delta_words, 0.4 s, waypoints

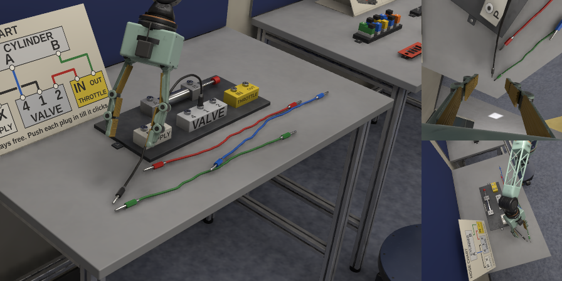R -110 839 1377, -17 87 -46, 95 2 -30, 85. Camera 977, 4 52 85, 100 -8 0

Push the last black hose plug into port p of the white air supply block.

R left 23 down 35 near 22 tipnear 7 cw 4
